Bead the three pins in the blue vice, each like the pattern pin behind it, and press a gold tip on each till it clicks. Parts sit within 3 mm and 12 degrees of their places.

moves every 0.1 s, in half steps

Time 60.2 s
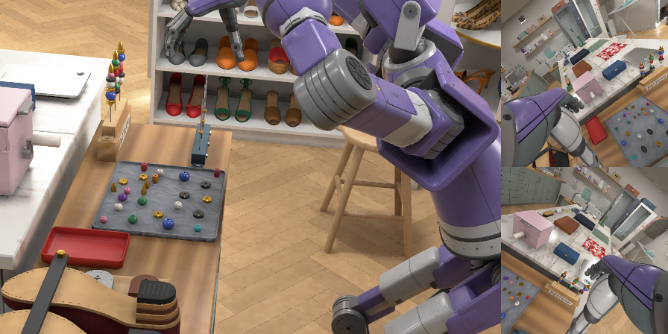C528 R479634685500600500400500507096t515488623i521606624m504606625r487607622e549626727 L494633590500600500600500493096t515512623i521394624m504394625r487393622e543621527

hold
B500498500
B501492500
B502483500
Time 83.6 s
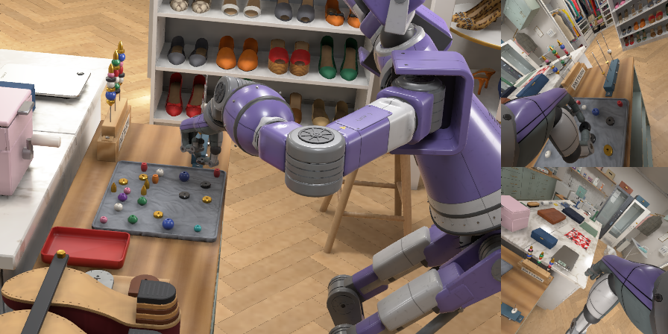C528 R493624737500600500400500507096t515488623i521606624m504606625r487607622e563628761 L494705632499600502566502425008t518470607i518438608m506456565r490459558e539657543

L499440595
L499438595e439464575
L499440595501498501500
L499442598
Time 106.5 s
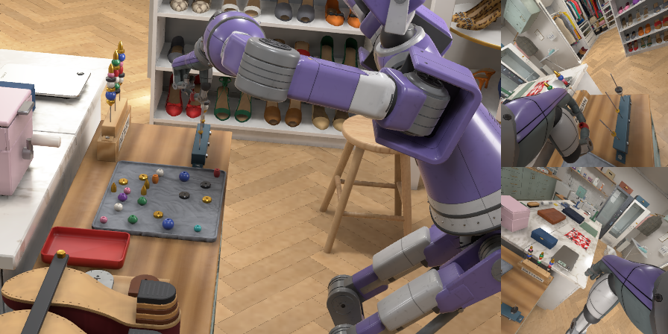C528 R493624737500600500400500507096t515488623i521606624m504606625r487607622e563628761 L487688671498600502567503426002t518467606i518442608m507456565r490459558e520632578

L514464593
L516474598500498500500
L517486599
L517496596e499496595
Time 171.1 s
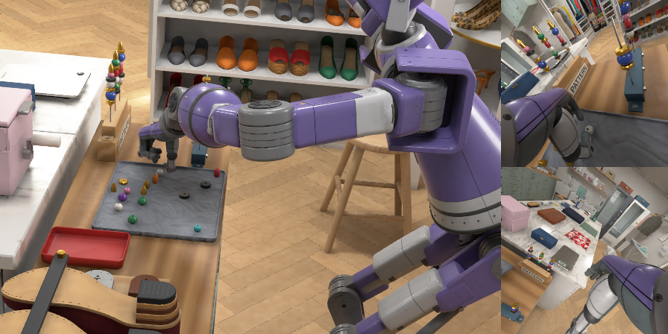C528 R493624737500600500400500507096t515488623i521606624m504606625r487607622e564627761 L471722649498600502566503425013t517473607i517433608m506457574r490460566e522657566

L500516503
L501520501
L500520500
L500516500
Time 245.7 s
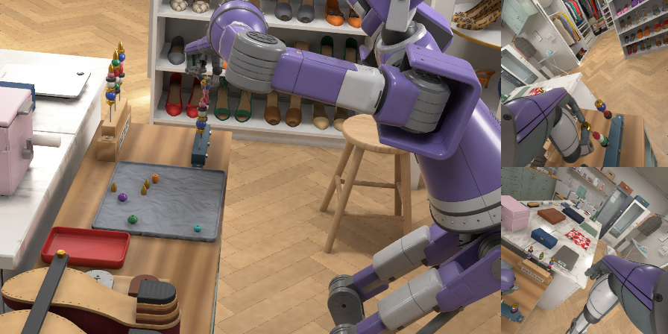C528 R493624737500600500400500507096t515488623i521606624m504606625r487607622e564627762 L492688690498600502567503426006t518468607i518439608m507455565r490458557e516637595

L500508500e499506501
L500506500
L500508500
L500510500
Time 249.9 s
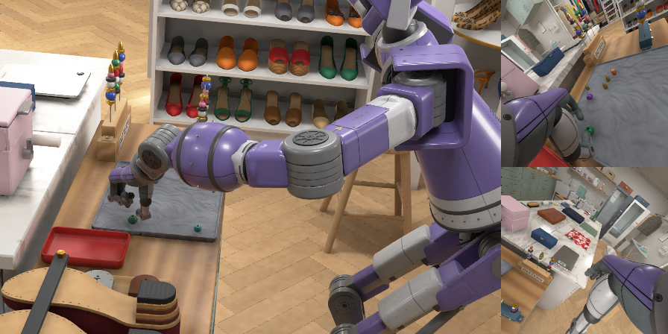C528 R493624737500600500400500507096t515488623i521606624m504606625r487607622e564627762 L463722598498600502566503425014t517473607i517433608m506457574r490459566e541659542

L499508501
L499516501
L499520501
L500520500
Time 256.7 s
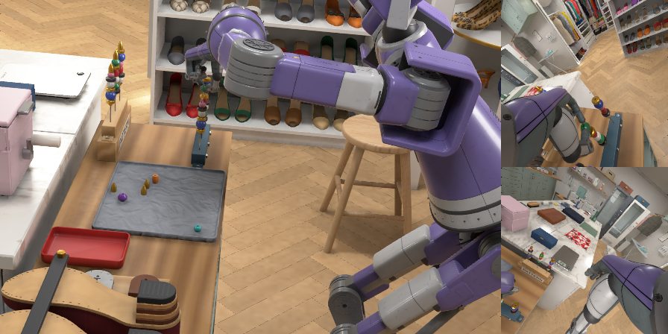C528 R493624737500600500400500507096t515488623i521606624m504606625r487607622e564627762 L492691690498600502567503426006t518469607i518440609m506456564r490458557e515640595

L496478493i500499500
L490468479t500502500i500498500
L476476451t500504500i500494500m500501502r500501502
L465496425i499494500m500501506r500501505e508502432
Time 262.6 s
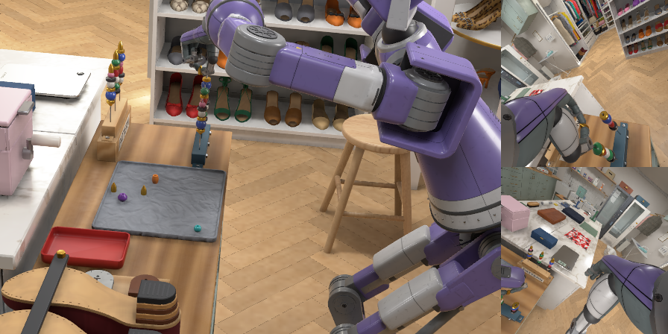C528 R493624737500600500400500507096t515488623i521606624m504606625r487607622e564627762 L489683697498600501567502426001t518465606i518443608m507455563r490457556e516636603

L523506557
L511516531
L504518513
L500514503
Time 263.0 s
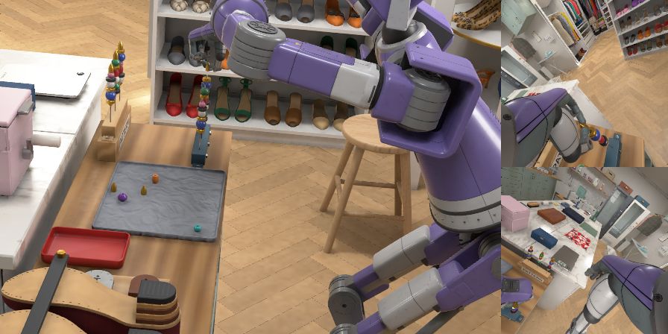C528 R493624737500600500400500507096t515488623i521606624m504606625r487607622e564627762 L493685705498600502568503426001t518465606i518443608m507455563r490457556e516637611

L500508500
hold
hold
hold
L500502500
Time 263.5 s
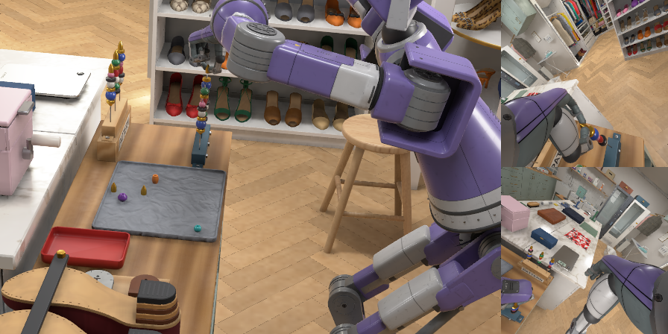C528 R493624737500600500400500507096t515488623i521606624m504606625r487607622e564627762 L493686705498600502567503426001t518465606i518443608m507455563r490457556e516638611

L499504499
L499504499
L500504500
L500504500
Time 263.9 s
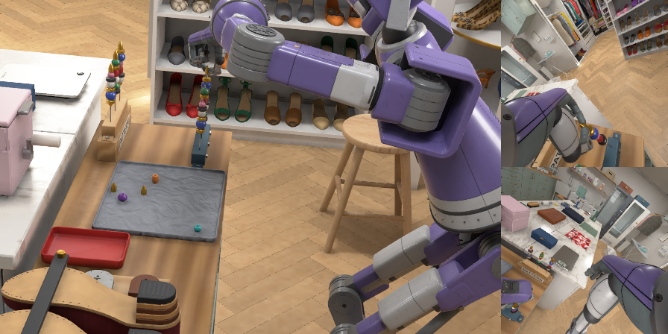C528 R493624737500600500400500507096t515488623i521606624m504606625r487607622e564627762 L492687705498600502567503426001t518465606i518443608m507455563r490457556e516639611

L500506500
L500508500
L500500500
Lt500493497i502509494
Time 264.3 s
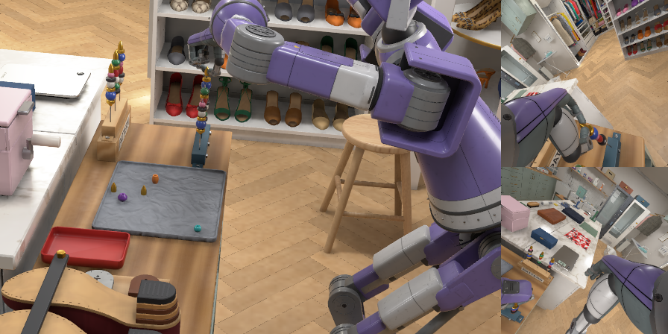C528 R493624737500600500400500507096t515488623i521606624m504606625r487607622e564627762 L492688705498600502567503426001t518465606i518443608m507455563r490457556e516639611

hold
hold
hold
hold
Li502508495
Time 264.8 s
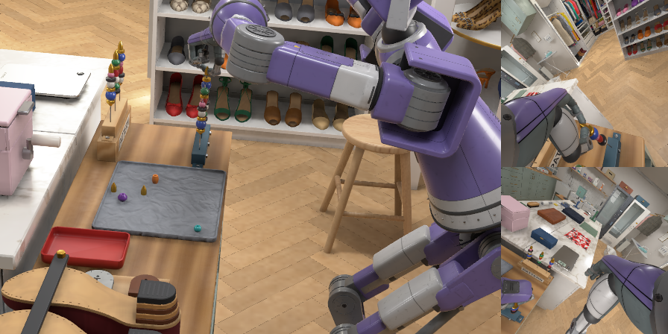C528 R493624737500600500400500507096t515488623i521606624m504606625r487607622e564627762 L492688705498600502567503426001t518465606i519443608m507455563r490457556e516639611

L501506499t500490496i503511493
L501512499t500488494i502513491
L503516500t501487493
L500518500t504484492i497513491
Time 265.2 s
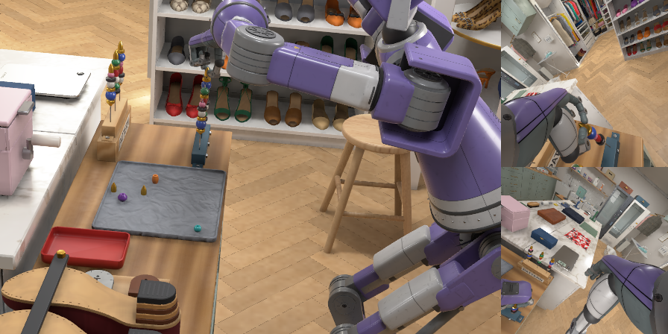C528 R493624737500600500400500507096t515488623i521606624m504606625r487607622e564627762 L493689706498600502567503426000t515464605i523444607m507455563r490457556e516640611

L496520499t505482490i499517488
L494524497t506479488i502521484
L497526497t505477485i505523482
L497522497t505474482i505525479
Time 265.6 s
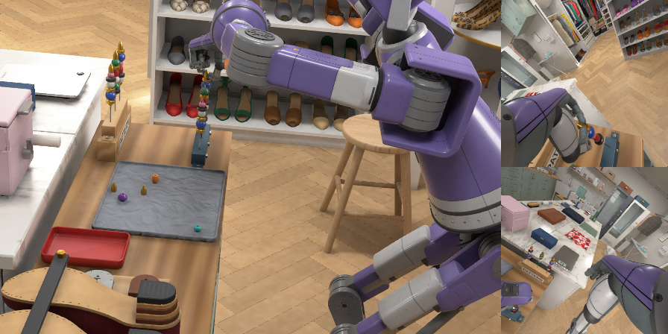C528 R493624736500600500400500507096t515488623i521606624m504606625r487607622e564627762 L493691706497600503567504426001t516465605i519443607m507455563r490457556e516641611

L497524497i506525480
L497522497i505525481
L496512496
L496504496
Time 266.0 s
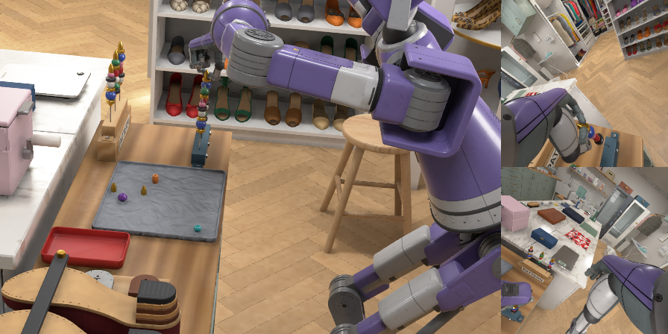C528 R493624737500600500400500507096t515488623i521606624m504606625r487607622e564627762 L493691706498600502567503426000t516465606i519443608m507455563r490457556e516641611

L497496497
L497492497
L497492497
Lt505475480i506525478
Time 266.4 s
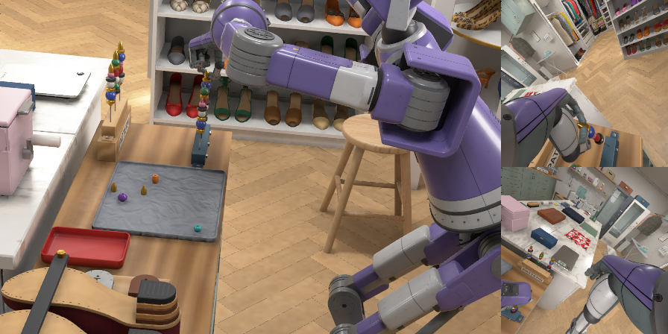C528 R493624737500600500400500507096t515488623i521606624m504606625r487607622e564627762 L493690706498600501567502426000t516464607i519443609m507455563r490457556e516641611

hold
hold
Lt503486491i503515490
L494496497t500501500i500501500
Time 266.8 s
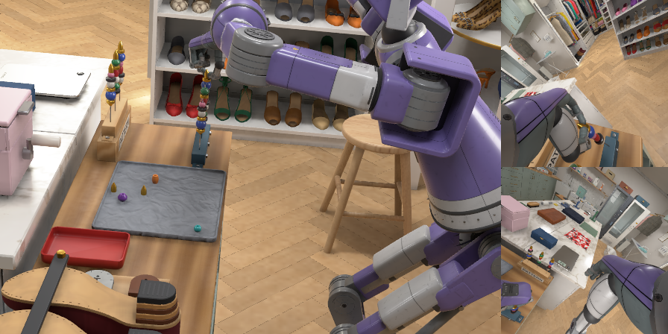C528 R493624737500600500400500507096t515488623i521606624m504606625r487607622e564627762 L493690706498600502567502426000t517464607i518443609m507455563r490457556e516641611

Li500499500
L497494497t499502500i500498500
L497494497t499502500i500497500
L499490499t499503500i500497500
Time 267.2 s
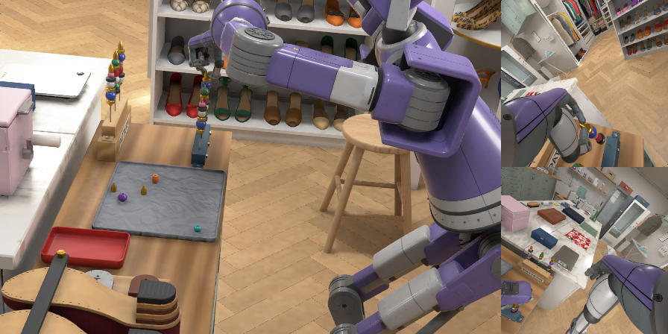C528 R493624737500600500400500507096t515488623i521606624m504606625r487607622e564627762 L492689705498600502567503426004t516467607i518440609m507455563r490457556e516640611

L499474496t501504500i500495499m500501504r500502504
L496460487i499497499m500501506r500503506e503474489
L484462459t501501500m500500507r500503507e500476463
L475476429i500500499m500500506r500501506e497488438
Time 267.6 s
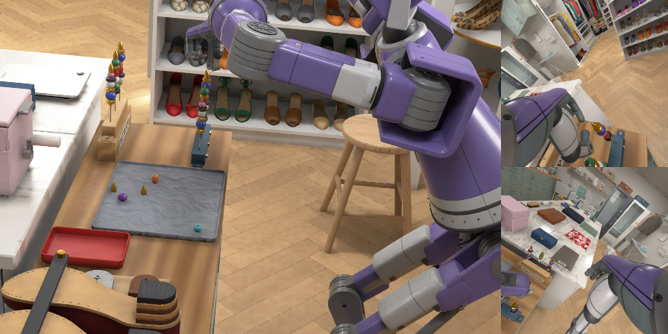C528 R493624737500600500400500507096t515488623i521606624m504606625r487607622e564627762 L490682699498600502567503426008t517469607i518437608m507456569r490460562e516636607

L466502409m500500505r500500504e497504415
L465524405
L465538405m500500502r500500501
L467548408499502499500r500500501
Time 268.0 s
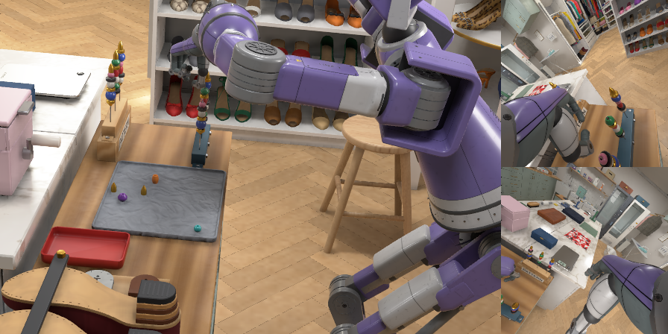C528 R493624737500600500400500507096t515488623i521606624m504606625r487607622e564627762 L483687679498600502567503426008t517469607i518437608m507456574r490460565e516640589

L469550409
L467550411e517528426
L467550411e520526432
L466550409e523528435
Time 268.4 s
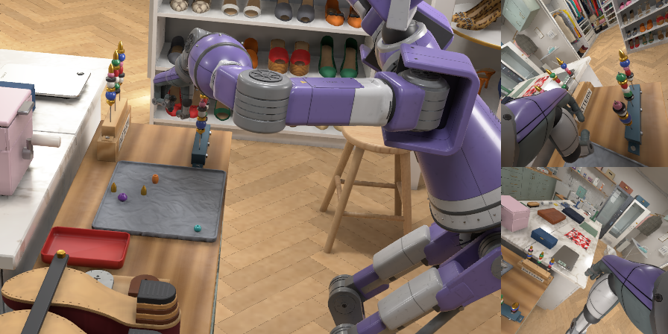C528 R493624737500600500400500507096t515488623i521606624m504606625r487607622e564627762 L476698660498600502567503426008t517469607i518437608m507456574r490460566e519646573

L467550411500502500500e527528436
L466552409e528528441
L467550411e527526451
L467550411e528526452
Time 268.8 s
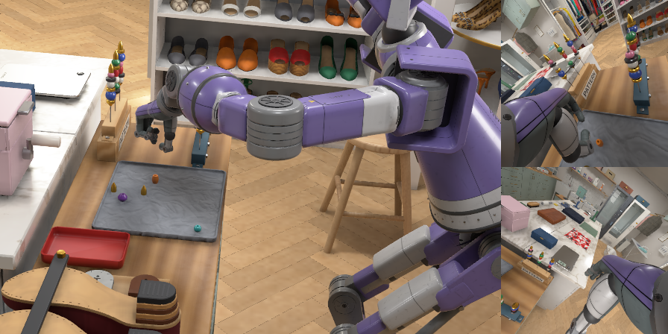C528 R493624737500600500400500507096t515488623i521606624m504606625r487607622e564627762 L469709641498600502566503425008t517469607i518437608m507456574r490460566e525652560

L472546421e523524466
L477548432e520520472
L482542453
L490538473
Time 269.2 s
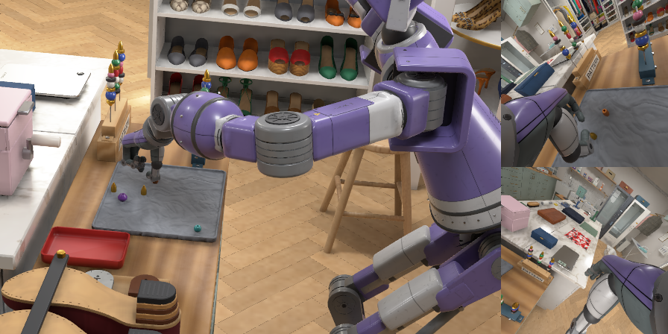C528 R493624737500600500400500507096t515488623i521606624m504606625r487607622e564628762 L465718629498600502566503425008t517469607i518437608m507456574r490460566e529657554

L494522489
L499516496
L500508500
hold
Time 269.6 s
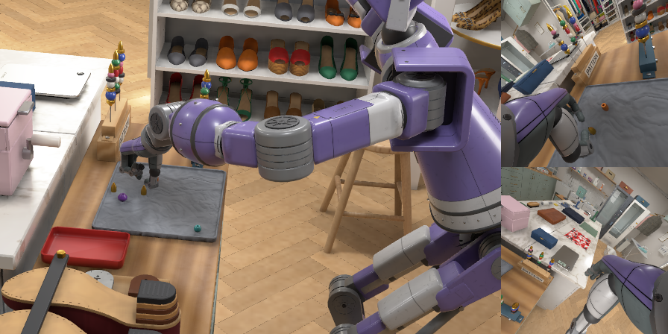C528 R493624737500600500400500507096t515488623i521606624m504606625r487607622e564627762 L464721628498600502566503425008t517469607i518437608m507456574r490460566e530659554

hold
hold
L501510504
L503520506500502500500
L503526503
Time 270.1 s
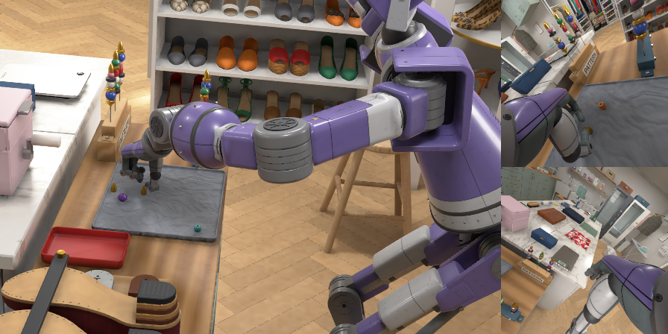C528 R493624737500600500400500507096t515488623i521606624m504606625r487607622e564627762 L465724628498600502566502424008t517469607i518437608m507456574r490460566e529660555

L500524500
L500520500
L500514500
L500508500
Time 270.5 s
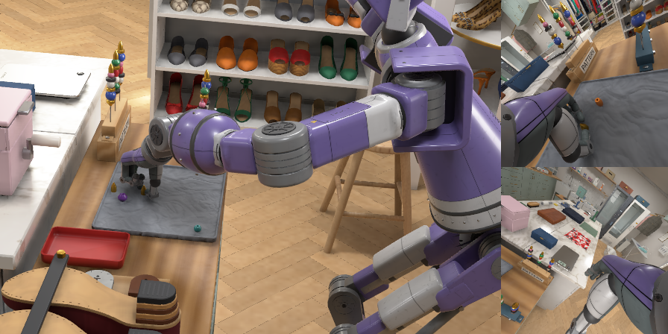C528 R493624737500600500400500507096t515488623i521606624m504606625r487607622e564627762 L465728628498600502565503424008t517469607i518437608m507456574r490460566e529662555

hold
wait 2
Lt500495499i500505500
hold
Lt500496500i500505500
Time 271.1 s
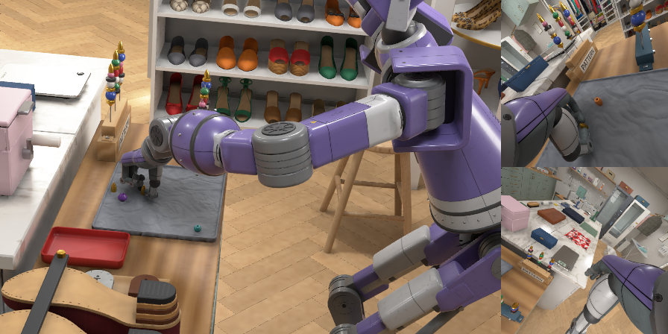C528 R493624737500600500400500507096t515488623i521606624m504606625r487607622e564627762 L465728628498600502565503424003t517466606i518440608m507456574r490460566e529662555

Li501505500
Lt501501499i501503499
L500500500t501495496i501506496m500500498r500500498
Lt502489493i502510493m500500497r500500497
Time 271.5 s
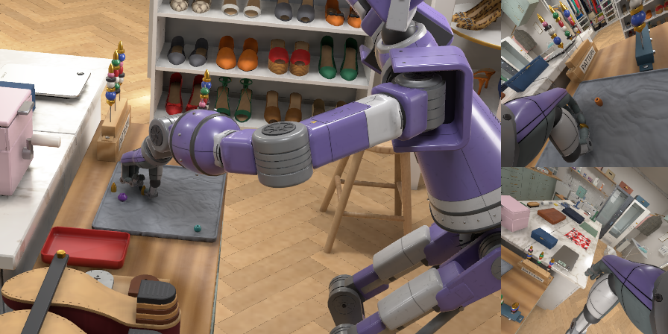C528 R493624737500600500400500507096t515488623i521606624m504606625r487607622e564627762 L465728628498600502565503424001t518466606i519443607m507456573r490460566e529662555

Lt501488494i502510494m500500497r500500497
L500492500t501487493i502512493m500500497r500500497
L500480500t501491496i501509496m500500497r500500497
L503464508t501494497i499506497m500500497r500500497
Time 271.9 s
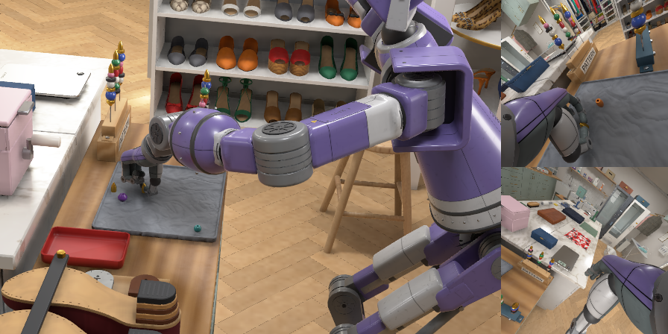C528 R493624737500600500400500507096t515488623i521606624m504606625r487607622e564627762 L465726628498600502566503424000t517465606i522444608m507456569r490460561e529661555

L510448521m500500497r500500497
L518436541m500500497r500499497e492466508
L528436562501500499500m500500497r500499497e484462518
L535440578
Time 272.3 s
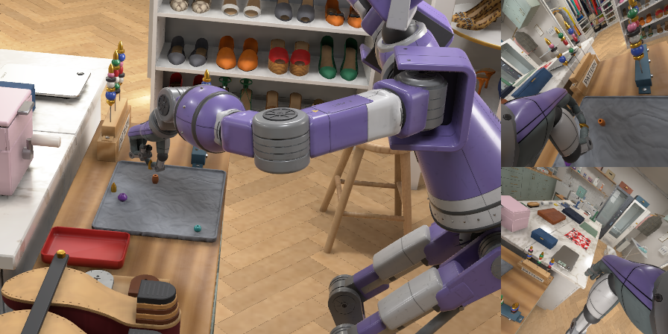C528 R493624737500600500400500507096t515488623i521606624m504606625r487607622e564627762 L468714636498600502566503425000t518465606i519443608m507456565r490459558e528655557

L537444585m500499498r500499499
L537442585500498500500t501492496i501508496m500499498r500499499
L538444586t501493497i501506497r500499499
L537444585i501507496r500499499
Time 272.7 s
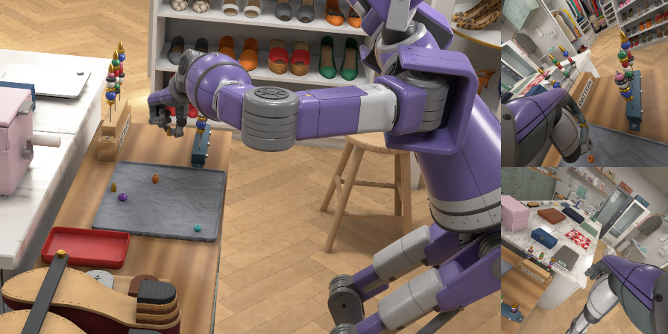C528 R493624737500600500400500507096t515488623i521606624m504606625r487607622e564627762 L476702654498600502566503425001t518465606i519443608m507455563r490458556e522650566

L537446585t501491495i502508495e476466561
L537446582500498500500t501493497i501506497e480458562
L538446583
L537446582i501507496
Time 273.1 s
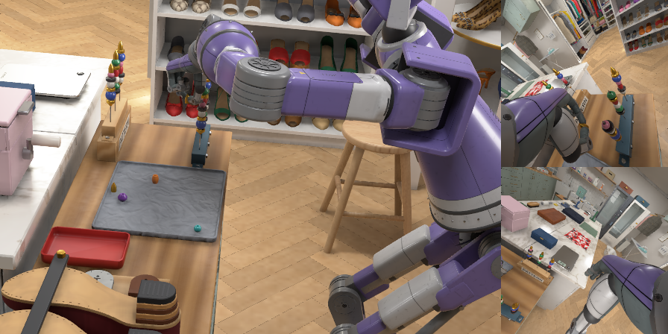C528 R493624737500600500400500507096t515488623i521606624m504606625r487607622e564627762 L484690672498600502567503426001t518465606i519443608m507455563r490457555e518642579

L535452581i501506497
L531462574
L525486559
L517506537
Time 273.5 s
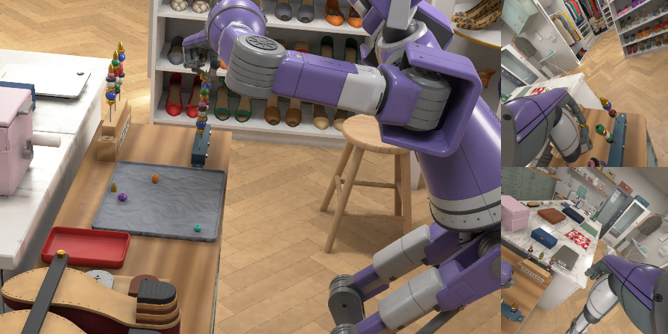C528 R493624737500600500400500507096t515488623i521606624m504606625r487607622e564627762 L491683687499600502567502426001t518465606i519443608m507455563r490457555e516638593

L508516517e500498514
L501518504e499504504
L499510499e500502497
Le499504499
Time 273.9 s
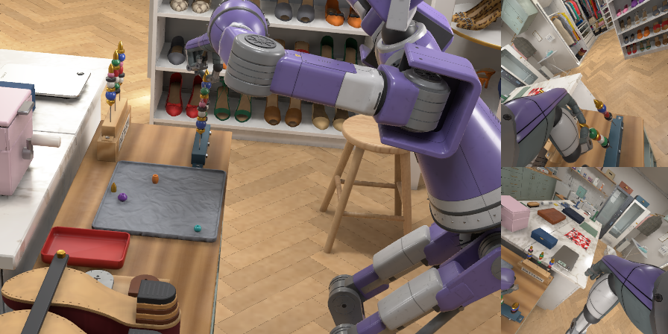C528 R493624737500600500400500507096t515488623i521606624m504606625r487607622e564627762 L492686690499600502567503426001t518465606i519443608m507455563r490457555e516638595

L500502500500498500500
L500502500
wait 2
L500500500
L500502500
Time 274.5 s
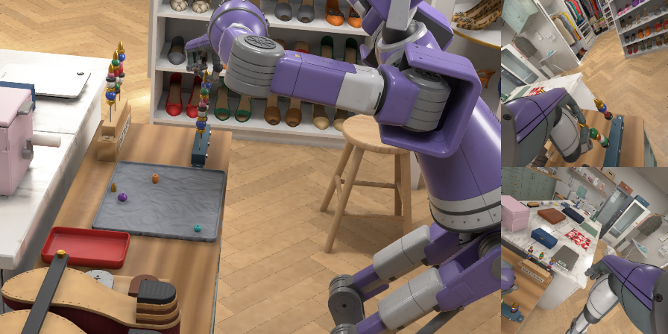C528 R493624737500600500400500507096t515488623i521606624m504606625r487607622e564627762 L492686690498600502568503426001t518465606i519443608m507455563r490457555e516639595

L501506501
L501510501
L500512500
L500510500
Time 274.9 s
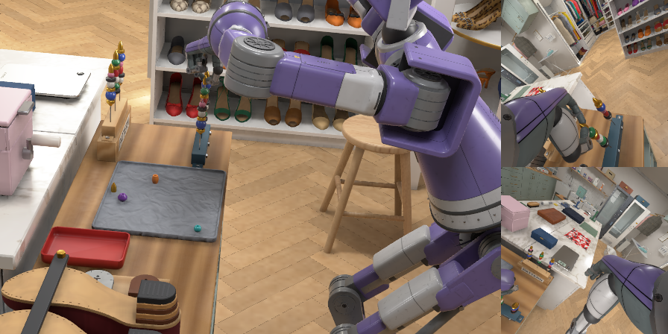C528 R493624737500600500400500507096t515488623i521606624m504606625r487607622e564627762 L492688690498600502568503426001t518465606i519443608m507455563r490457555e515640595

L500508500
L500500500t501492496i502508495
Li502509495
hold
